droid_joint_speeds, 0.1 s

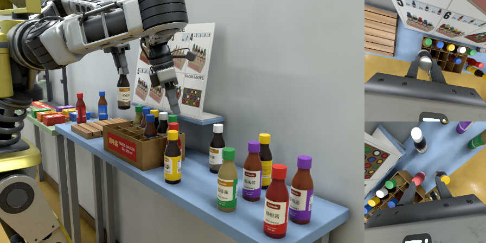R joints 122 64 -121 132 -96 81 -84, 372 -264 205, 23 -12 -96, -49 -87 -1, 50. L joints 124 28 -104 117 -77 79 -95, 386 66 290, 26 0 -97, -1 -100 0, 29. Torso joints 429. Base. Camera -213 -1031 390, 61 76 -23, 78 -62 0

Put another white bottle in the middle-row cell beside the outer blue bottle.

[0.06, 0.77, -0.04, -0.11, -0.15, 0.27, -0.50, 0.55, 0.00, -0.49, 0.18, -0.44, 0.14, 0.11, 0.08, 1.00, 0.000, 0.000, 0.000, 0.00]
